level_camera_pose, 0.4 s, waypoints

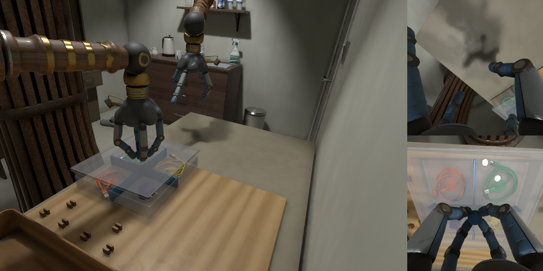R -167 390 634, 2 100 -5, 93 0 37, 25, tips 0 -24 178, 23 0 178, 1 21 178, -21 0 178. L -34 307 986, 0 100 0, 91 0 -42, 90, tips 0 55 179, 146 0 157, 0 -55 179, -143 0 160. Base. Camera 483, 3 45 89, 100 -7 0
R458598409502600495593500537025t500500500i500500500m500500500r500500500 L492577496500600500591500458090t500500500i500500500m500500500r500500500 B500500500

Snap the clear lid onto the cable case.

R458599409501600496593500538010t500527483i462500473m499461472r540500471 Lr497500497
